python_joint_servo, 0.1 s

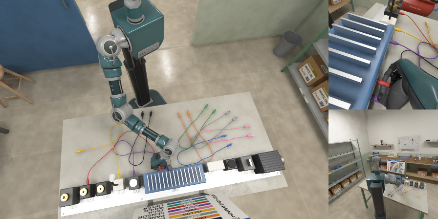R joints 39 20 -42 64 7 -96 152, 615 -255 37, 43 -2 -90, -47 -86 -20, 1, tips 17 35 105, 19 57 108, 7 45 63, -10 43 56, -22 42 51. Torso joints 808. Base. Camera 684 -284 1142, -31 22 -92, 56 83 1
arm.servo_j([0.676, 0.356, -0.731, 1.115, 0.126, -1.681, 2.644])
arm.gripper.move(0.001)
arm.move_thumb(0.017, 0.035, 0.105)
arm.move_index(0.019, 0.057, 0.108)
arm.move_middle(0.007, 0.045, 0.063)
arm.move_ring(-0.010, 0.043, 0.056)
arm.move_little(-0.022, 0.042, 0.051)
torso.move(0.808)
base.move(0.000, 0.000, 0.000)

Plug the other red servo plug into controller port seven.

arm.servo_j([0.701, 0.344, -0.730, 1.064, 0.123, -1.656, 2.631])
arm.gripper.move(0.000)
arm.move_thumb(0.021, 0.054, 0.094)
arm.move_index(0.023, 0.038, 0.095)
arm.move_little(-0.021, 0.042, 0.051)
